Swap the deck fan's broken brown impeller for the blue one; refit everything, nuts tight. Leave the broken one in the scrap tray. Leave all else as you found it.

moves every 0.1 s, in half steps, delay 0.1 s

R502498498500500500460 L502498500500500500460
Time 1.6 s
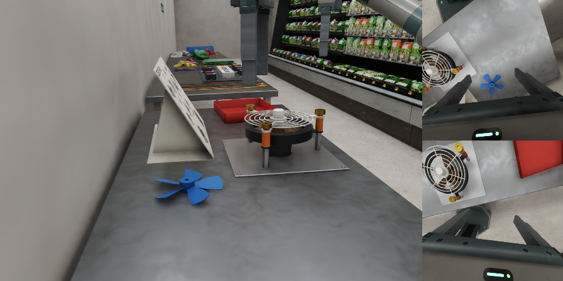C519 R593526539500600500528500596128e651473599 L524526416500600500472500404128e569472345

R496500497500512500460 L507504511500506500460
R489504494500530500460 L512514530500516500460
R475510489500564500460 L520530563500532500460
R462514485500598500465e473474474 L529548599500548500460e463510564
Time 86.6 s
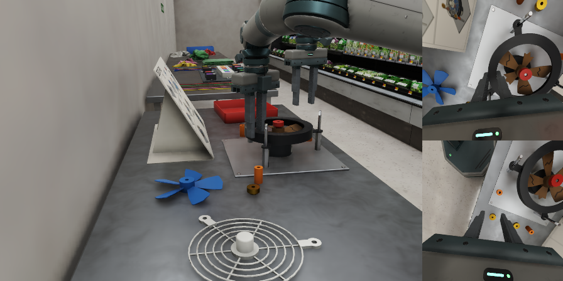C519 R576564533500600500401500488047e635475592 L531574478500600500583500555023e548492395

R501488520500564500500 L500492498
R501492510502534500500 L500482498
L502470498
L502458498
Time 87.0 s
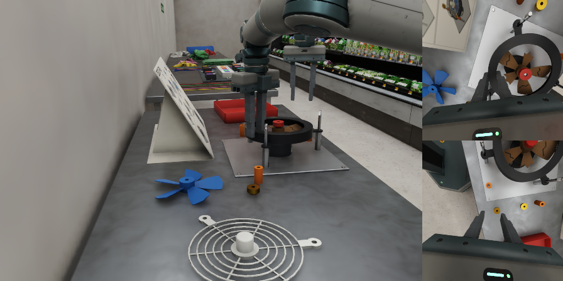C519 R576562536500600500403500524047e637473592 L531573478500600500583500555023e548491395

L502446498
R502498498500500500500 L502432498
L502420498
L503410496
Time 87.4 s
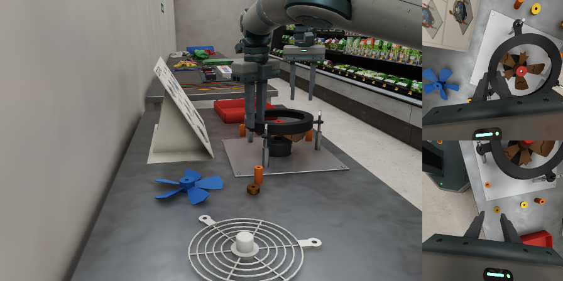C519 R576562536500600500403500525047e637473592 L531564478500600500583500555023e549486395

L507414475
L514428441
L524450398
L532472363e519484369
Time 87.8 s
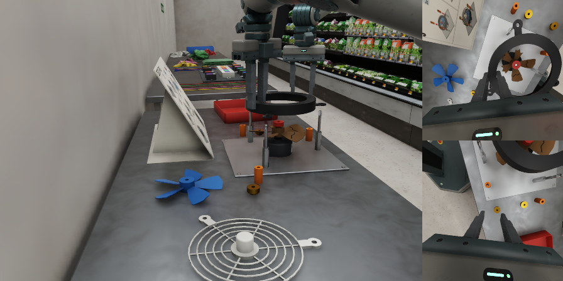C519 R576562537500600500403500525047e637473592 L532551473499600500583500555023e552480387

L537488342
L541496332
L541504330
L541514330
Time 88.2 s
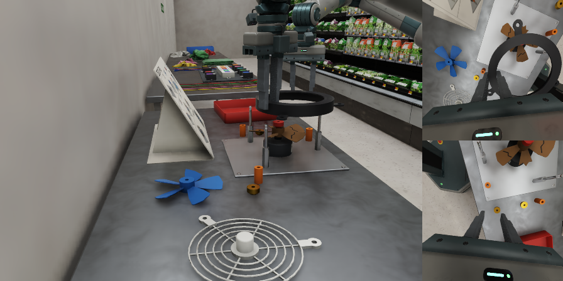C519 R576562536500600500403500525047e637474592 L538549448499600501583500555023e557480361

L538538338e550542349
L536570353e549556363
L531604375e542568383
L526630397
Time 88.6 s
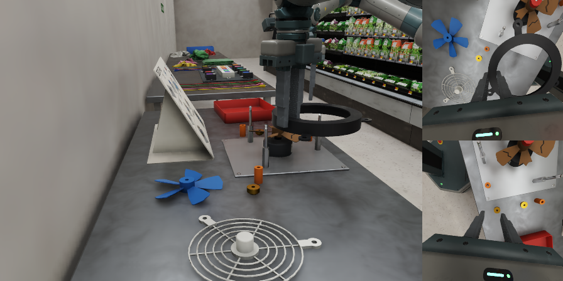C519 R576562536500600500403500525047e637474593 L544556422499600501583500555023e566488337

L521638420
L516636442500500500500
L513616463
L509588479e499544490
